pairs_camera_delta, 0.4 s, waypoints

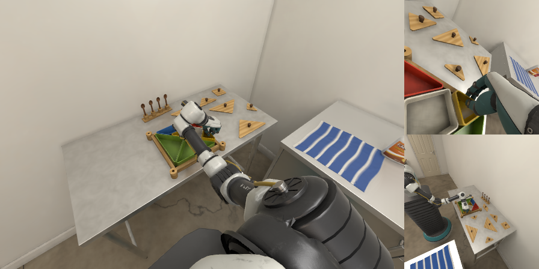R 41 -6 847, 1 69 72, 84 -40 38, 0, tips 15 39 124, 24 52 125, 6 53 125, -10 43 56, -22 42 51. Base. Head -40 46. Camera 1530, 0 -69 -72

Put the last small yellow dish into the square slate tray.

position x=+0 y=+10 z=+12 rotation rx=+0.1 ry=+0.0 rz=+0.0 grip=+1 thumb thumb_x=+2 thumb_y=+17 thumb_z=-7 index index_x=-2 index_y=-8 index_z=-3 middle middle_x=+0 middle_y=-7 middle_z=-4 ring ring_x=+0 ring_y=+0 ring_z=+0 little little_x=+1 little_y=+0 little_z=+0 | base forward=+0 left=+0 turn_left=+0.0
